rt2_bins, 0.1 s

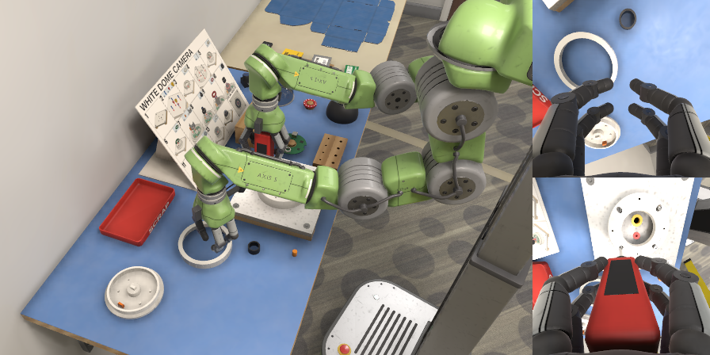R 474 166 199, -1 1 -100, -97 -25 1, 32, tips 18 -23 146, 18 25 146, -18 27 146, -18 -24 146. L 441 405 131, 0 0 -100, -96 28 0, 19, tips 18 18 146, 18 -18 146, -18 -18 146, -18 18 146. Base. Camera -27 900 1042, 38 -57 -72, -82 -57 2

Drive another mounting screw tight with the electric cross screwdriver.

0 128 128 127 128 128 128 220 128 128 128 128 128 128 128 128 128 128 128 128 128 128 128 128 128 128 215 128 128 128 128 128 128 128 128 128 128 128 128 128 128 128
